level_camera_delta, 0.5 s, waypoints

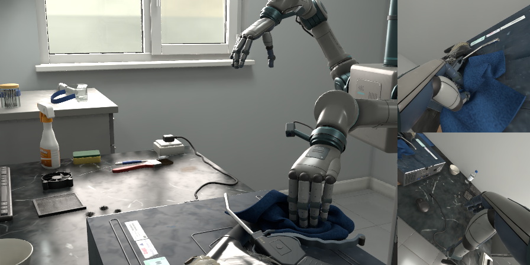R 166 93 1259, 0 100 0, -87 0 -49, 93, tips 15 -10 122, 21 103 119, 4 105 123, -13 105 119, -28 101 98. L 175 317 692, -13 98 -18, 52 22 83, 2, tips 13 -38 120, 22 -55 121, 2 -55 125, -13 -49 120, -28 -50 106. Camera 469, 0 23 97, 100 0 0

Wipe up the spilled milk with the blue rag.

R499500500 L458506542501500499498t509461475i497527486m503520490r500501500l500500500
